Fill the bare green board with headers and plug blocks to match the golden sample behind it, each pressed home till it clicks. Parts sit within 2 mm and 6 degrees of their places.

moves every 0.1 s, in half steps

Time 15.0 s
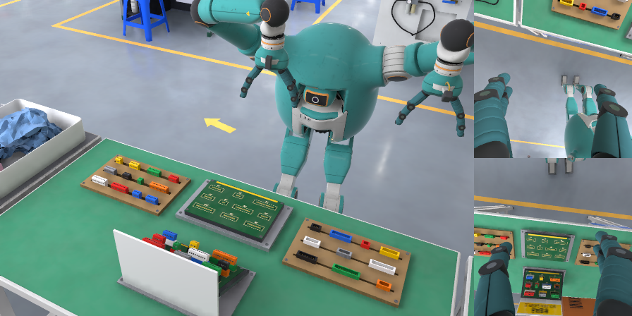C535 R522641525500600500596500471126t500425646i512574647m488574647e477601581 L625644494500600501404500528126t500575645i512426647m488426647e679607540

hold
R501494502e496508493 L500494500e502504495
R501478502e491516482 L499478503e503506487
R501462502498500501500e494512479 L499462503498500501500e503496487
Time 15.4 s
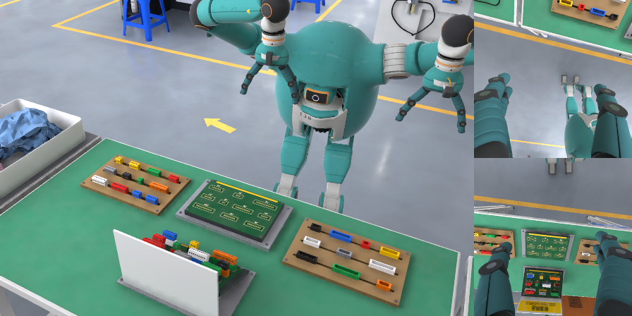C535 R522638525500600499596500471126t500425646i512574647m488574647e476602579 L625641495500600500404500528126t500575645i512426647m488426647e679608539

R501448502e499502480 L501450502e499486489
R502440504498500501500e507492483 L502440504498500501500e493478490
R501446502e508484489 L501446502e493474495
R501458502e509480496 L501456502e495470498
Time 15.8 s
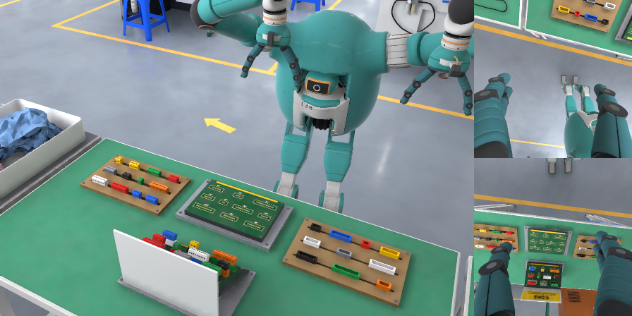C535 R522625526499600498596500471126t500425646i512574647m488574647e477601576 L625628495499600499404500528126t500575645i512426647m488426647e678603537

R501460502500500500500e510474502 L499460503e496464504
R500462500e511474504 L498462501e494464505
R499464498e515476504 L499464498e490472503
R498472496e515474508 L500474496e487478502
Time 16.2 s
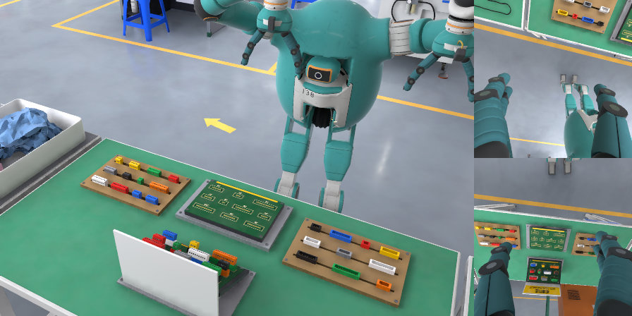C535 R523616526499600498596500471126t500425646i512574647m488574647e480595576 L625619495499600499404500528126t500575645i512426647m488426647e676596538

R499492494502500499500e513476513 L499494494504500498500e488484504
R498508492504500498500 L497506495e491496500
L497510495502500499500
hold
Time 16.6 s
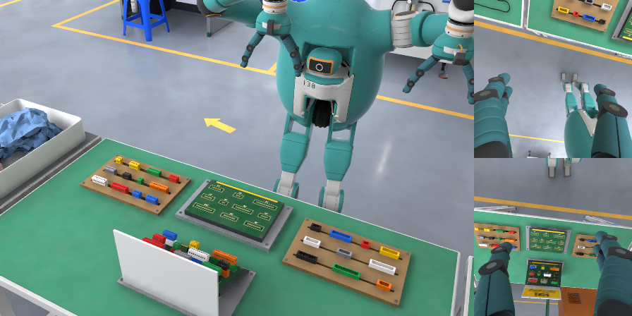C535 R522618525500600501596500471126t500425646i512574647m488574647e482593578 L625621494501600502404500528126t500575645i512426647m488426647e674595538

L500492500
hold
B501500499
B509498496
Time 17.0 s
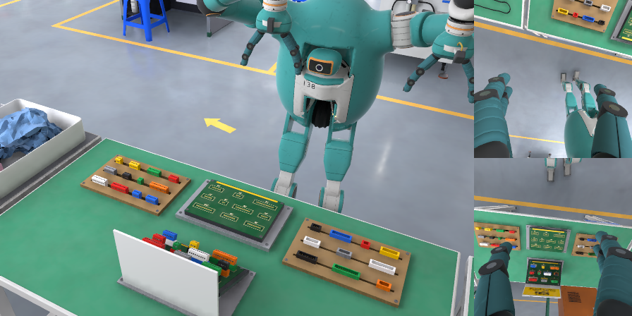C535 R522617525500600500596500471126t500425646i512574647m488574647e481592578 L625620494500600501404500528126t500575645i512426647m488426647e674594538

R499500498 B522494491
B534491485
B545488479
B553486476
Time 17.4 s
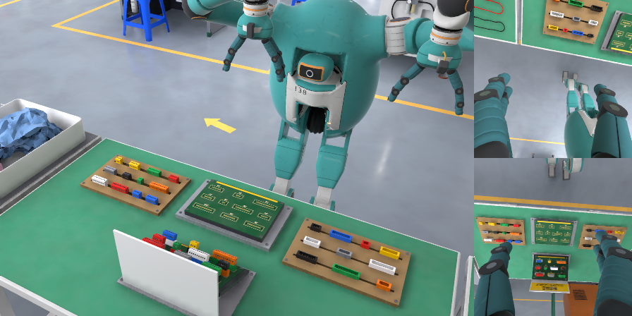C535 R507617514500600500594500466126t500425646i512574647m488574647e472592570 L608620478500600501406500533126t500575645i512426647m488426647e663595522

B557485475
B558484474
B555485475
B550487477
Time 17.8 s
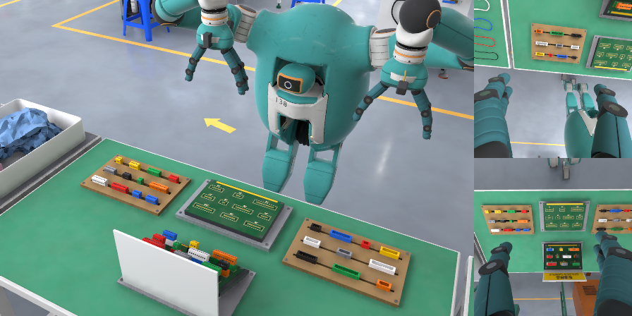C535 R484617498500600500591500458126t500425646i512574647m488574647e453592557 L581620454501600501409500540126t500575645i512426647m488426647e639594494

B542489481
B531492486
B518495492
hold
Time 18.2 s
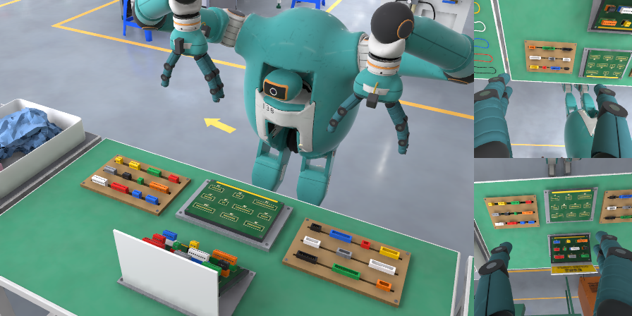C535 R472618491501600500589500455126t500425646i512574647m488574647e442592551 L568621443501600501410500544126t500575645i512426647m488426647e625594479

hold
hold
hold
hold
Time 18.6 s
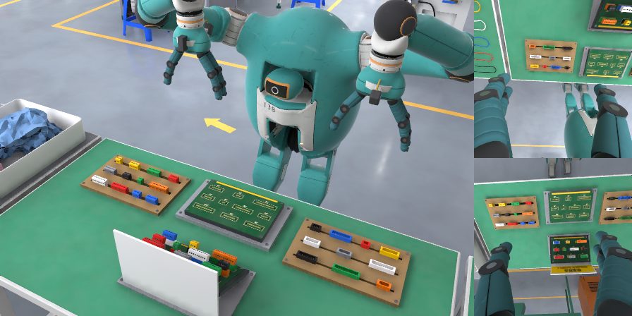C535 R473617492500600500589500455126t500425646i512574647m488574647e442592551 L569620445500600501410500544126t500575645i512426647m488426647e625594479

hold
hold
hold
hold
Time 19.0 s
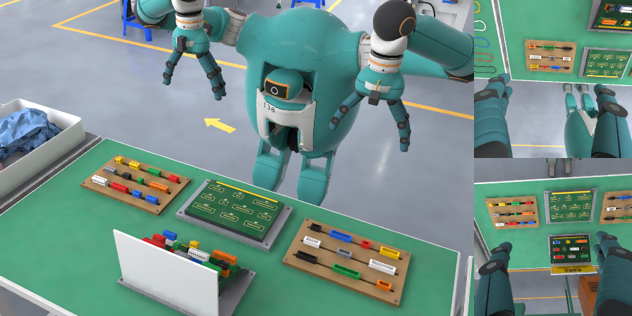C535 R473617492500600500589500455126t500425646i512574647m488574647e442592551 L569620444500600501410500544126t500575645i512426647m488426647e625594479

hold
E502504
E509524
E520553
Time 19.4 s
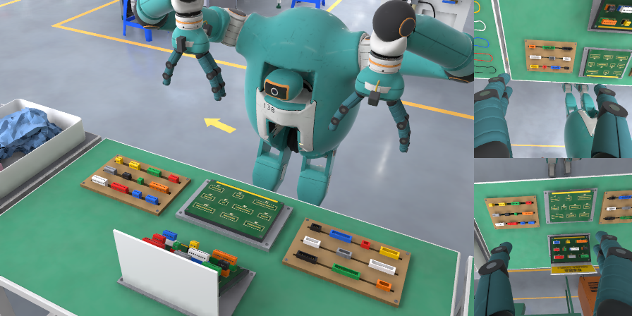C535 R473617492500600500589500455126t500425646i512574647m488574647e442592551 L569620444501600501410500544126t500575645i512426647m488426647e625594479

E529580
E533589
E528576
E518547
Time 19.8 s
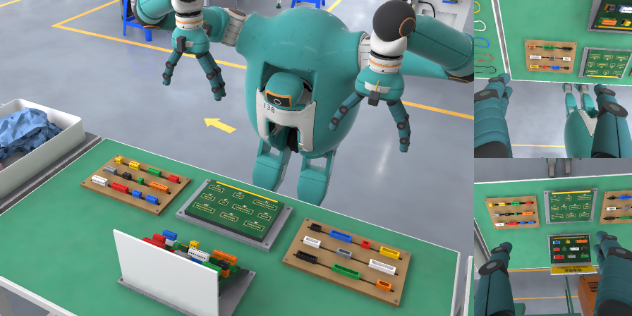C535 R473617492500600500589500455126t500425646i512574647m488574647e442592551 L569620444501600501410500544126t500575645i512426647m488426647e625594479

hold
hold
hold
hold
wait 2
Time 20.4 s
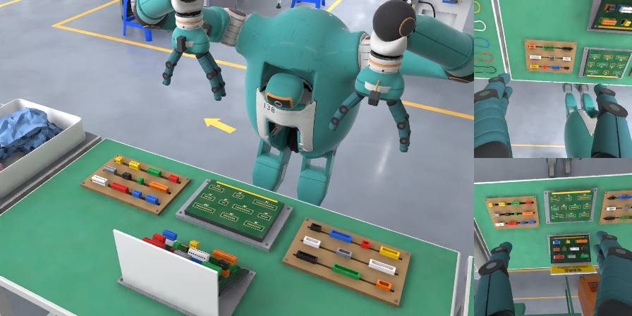C535 R473617492500600500589500455126t500425646i512574647m488574647e442592551 L569620444500600501410500544126t500575645i512426647m488426647e625594479

R498506501500496500500t500506500i500494500m500494500 L500506500500496500500t500494500i500506500m500506500
R494516501500492500500t500512500i500488500m500488500e491500509 L500516500500492500500t500488500i500512500m500512500e509498504
R487526502500486500500t500511500i500489500m500489500e486498516 L501526502500486500500t500488500i500512500m500512500e513494507
R486532503500482500500t500510499i500490499m500490499e483498520 L501532502500482500500t500490500i500511500m500511500e513494509
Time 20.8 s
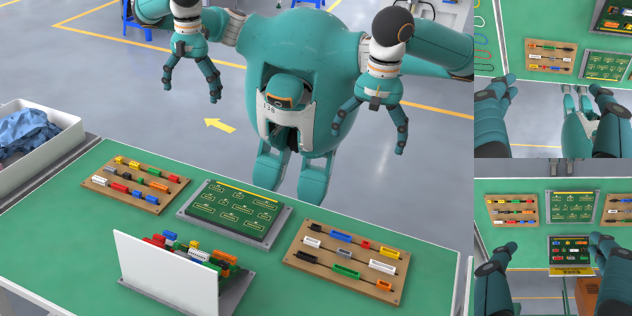C535 R471620492500600500592500461111t500435646i512563647m488563647e440592553 L569624444501600501408500538111t500565646i512437647m488437647e627594480

R484540504499478498500t500507500i500489500m500489500e483500520 L503538501500478500500t500493500i500511500m500511500e517494507
R479546504499476498500t500506500i500489500m500489500e479504521 L503544501500476500500t500495500i500511500m500511500
R479546502500474500500t500505500i500488500m500488500e482506518 L501544502500476500500t500495500i500511500m500511500
R479546502502474499500t500506500i500489500m500489500e484514512 L503546501502474499500t500494500i500511500m500511500
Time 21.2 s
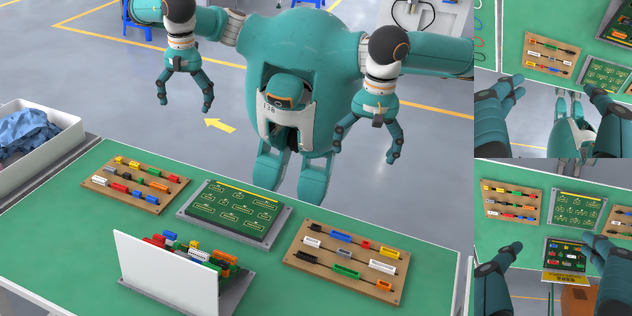C535 R467630493500600500598500478090t500443646i512551647m488551647e436593557 L569633445501600501402501521091t500557646i512449647m488449647e630595481

R479546504501474497500t500507500i500489500m500489500e481522512 L503546501502474499500t500493500i500511500m500511500
R479546504499474498500t500508500i500488500m500488500 L501546502500474500500t500492500i500511500m500511500
R479550504500474500500t500509500i500488500m500488500 L501548502500474500500t500491500i500512500m500512500
R479546504500474500500t500509500i500488500m500488500 L503546501500474500500t500491500i500512500m500512500
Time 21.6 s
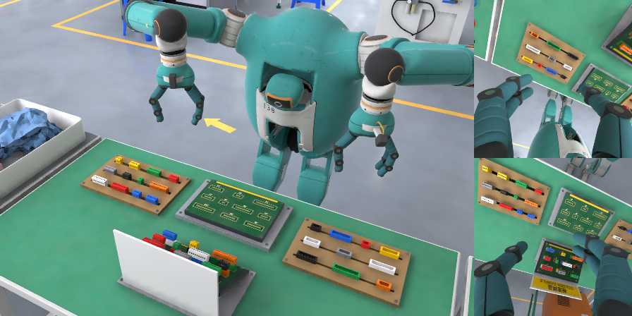C535 R463641493501600501600499498068t500452646i512537647m488537647e432598559 L570643445501600501400501501069t500548646i512462647m488462647e632598481

R479548504500474500500t500509500i500488500m500488500 L503548501500474500500t500491500i500512500m500512500
R479548504500474500500t500509500i500488500m500488500 L503546501500474500500t500491500i500513500m500513500
R479548502500474500500t500511500i500494500m500494500 L503546501502474499500t500489500i500506500m500506500
R479548504499474498500t500512500i500494500m500494500 L503546501501474497500t500488500i500506500m500506500
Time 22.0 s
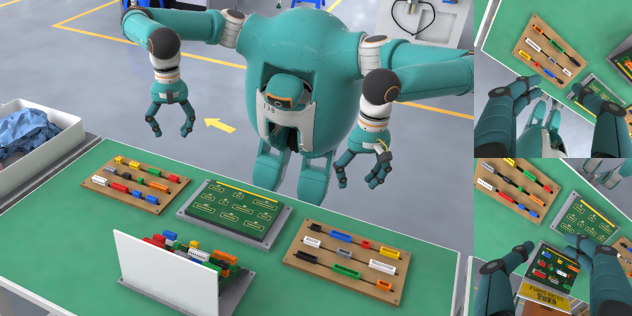C535 R458651494501600501598498518044t500463646i512524647m488524647e429605561 L570653445501600502402502481045t500537646i512476647m488476647e634601480

R479548504499474498500t500512500 L501548502499476498500t500487500
R479548504500474500500t500503500i500498500m500498500e491518509 L501546502500476500500t500497499
R479548502500474500500t500508498i500493498m500493498 L503548501500474500500t500492498i500508498m500508498
R479548504500476500500t500504500i500499500m500499500 L501548502500474500500t500495500i500501500m500501500
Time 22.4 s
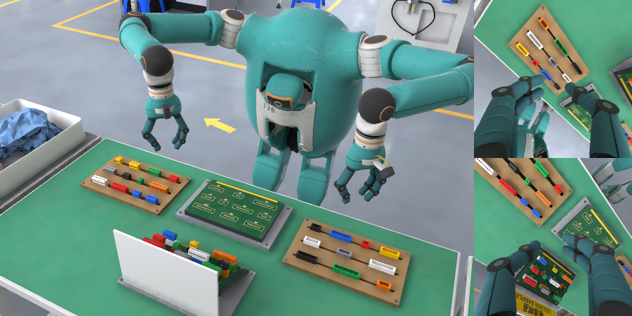C535 R453662495502600501593498538031t500472646i512521647m488521647e426609563 L571664446502600502407503462031t500528645i512479647m488479647e635605480

R479550504500476500500t500508498i500495499m500495499 L501548502500474500500t500492498i500505498m500505498
R479548504500474500500t500514495i500491497m500491497 L503546501500474500500t500485496i500509497m500509497
R479546504499474498500t500501500i500502500m500502500 L503546501500474500500t500499500i500498500m500498500
R478548504500474500500 L503548501500474500500t500503502
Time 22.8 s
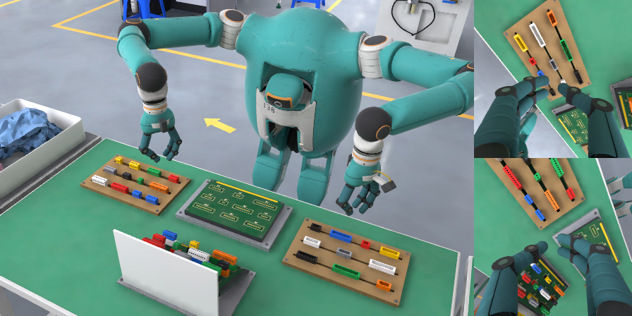C535 R449673495502600502583497555013t500484642i512514645m488514645e425615565 L571675446502600503417503444012t500515643i512486644m488486644e635608479

R479548502500474500500i500507502m500507502 L501546502500474500500i500493502m500493502
R481548503502474499500 L501546502500474500500
R479548504500474500500 L501546502500474500500
R481548503499474498500 L503546501502476499500
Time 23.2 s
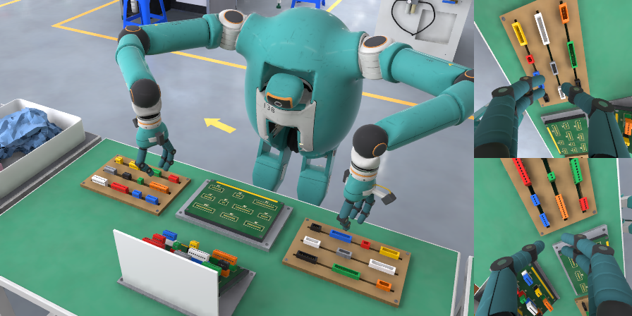C535 R444684496502600503570496571025t500478645i512521646m488521646e424621566 L572685446502600503430503429025t500522646i512480646m488480646e635612478

R483548502499474498500 L503546501501476497500
R487548502500476500500 L501546502499474498500
R490544503500478500500 L500540500500476500500
R494542501500478500500 L500538500500480500500
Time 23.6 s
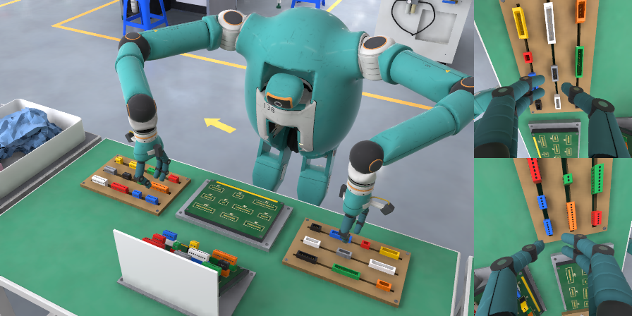C535 R441694497502600504556496583026t500478645i512521647m488521647e423626567 L572695447502600504444505417025t500522646i512479646m488479646e634617477

R497534499500482500500 L500530500500484500500
R500528500500486500500 L502526499500486500500
R500520500500490500500 L499518498500490500500
R500514500500494500500 L500512500500494500500
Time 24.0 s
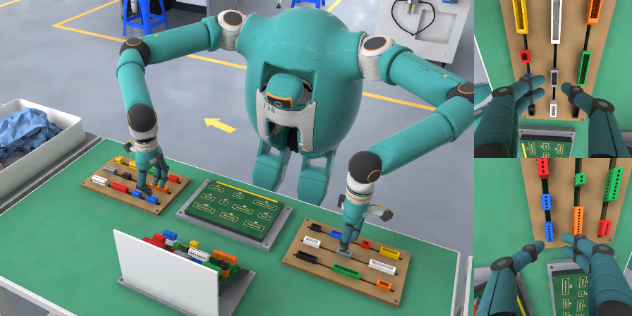C535 R441700496502600504546495589026t500478645i512521647m488521647e424629566 L572701446502600504454505412025t500522646i512479646m488479646e633619477

R500508500 L501506502500496500500
hold
L500500500
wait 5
L498502501
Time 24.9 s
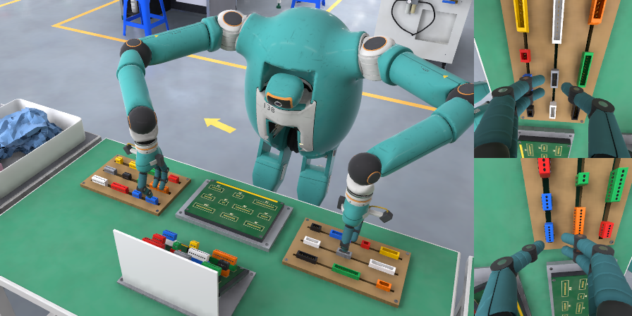C535 R441701496502600504545495589026t500478645i512521647m488521647e424630566 L572701446502600504455505411025t500522646i512479646m488479646e633620477

L497506499
L497510499
L497510499
L499508498
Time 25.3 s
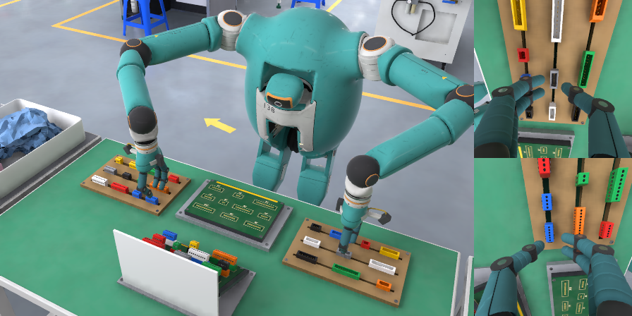C535 R441701496502600504545495589026t500478645i512521647m488521647e424630566 L571703446502600504455505411025t500522646i512479646m488479646e632621476

L499510498499498498500
L498510501
L498510501
L497510499
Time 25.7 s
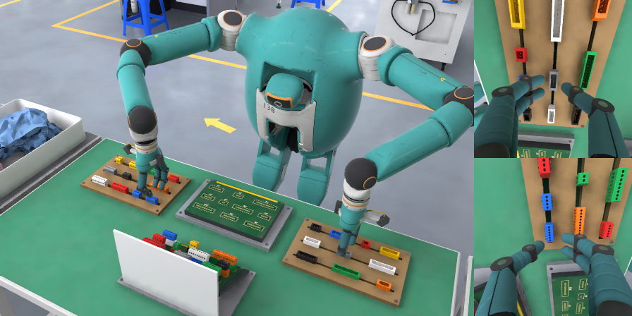C535 R441701496502600504545495589026t500478645i512521647m488521647e424630566 L571705446503600504456505410025t500522646i512479646m488479646e632622476

L499510498
L500510500
L501510502
L501508502
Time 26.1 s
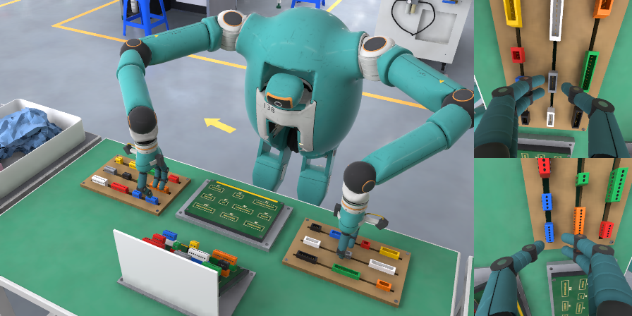C535 R441701496502600504545495589026t500478645i512521647m488521647e424630566 L571707446503600504456505410025t500522646i512479646m488479646e631623476

L500508500
L500510500
L500510500
L500508500
